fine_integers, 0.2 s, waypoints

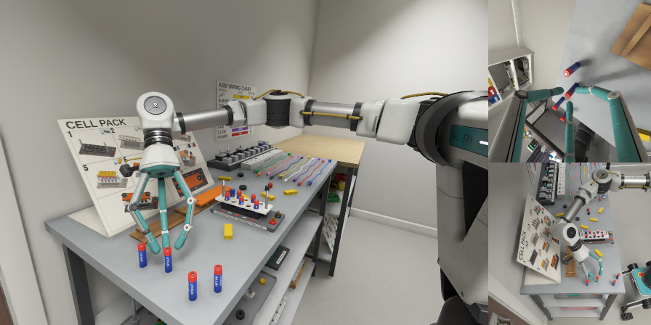R 539 107 52, -41 41 -82, -32 -90 -29, 29, tips 0 -21 200, 18 10 200, -18 10 200. Base. Camera 278 393 325, 35 -90 -27, -93 -37 5
53916,10654,5172,-26664,3530,6735,2890,0,-2087,19970,1835,996,19981,-1797,1047,19982,0,0,0

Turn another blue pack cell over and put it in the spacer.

53823,10672,4082,-26808,3446,6648,2901,0,-2095,19967,1853,995,19976,-1818,1046,19977,5,60,0
